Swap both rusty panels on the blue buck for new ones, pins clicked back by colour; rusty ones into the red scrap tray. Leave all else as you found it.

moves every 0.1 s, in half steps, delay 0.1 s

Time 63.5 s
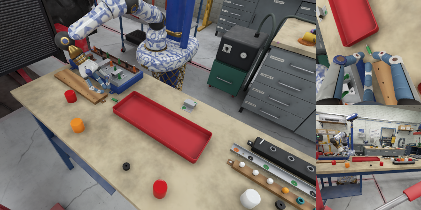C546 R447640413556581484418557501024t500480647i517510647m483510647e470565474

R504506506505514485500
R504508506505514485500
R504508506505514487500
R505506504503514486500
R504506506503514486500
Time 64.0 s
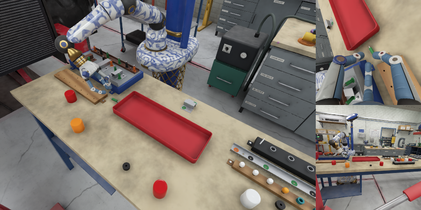C546 R449642414564574480427567514024t500480647i517510647m483510647e467567475

R507512505505514487500
R509518503505512487500
R510526501503508491500
R511530500
R510530497
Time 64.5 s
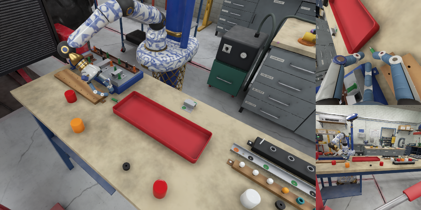C546 R451646415568569476435572522024t500480647i517510647m483510647e466568475

R510524497
R504514499
hold
hold
hold
R505506498498502499500
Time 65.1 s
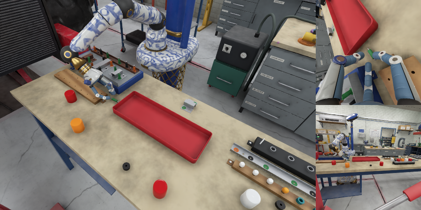C546 R452651414568569476434572522024t500480647i517510647m483510647e466570473

R510514495
R512516496501502498500
R510516495
R508514496
R505510498
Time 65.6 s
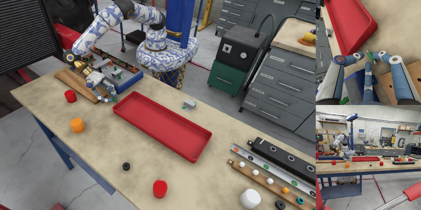C546 R455654413569568475436573523024t500480647i517510647m483510647e466572472

hold
R502502501
hold
hold
R501500498t500503500i498498500m503499500
R503502499t500505500i496497500m505498500
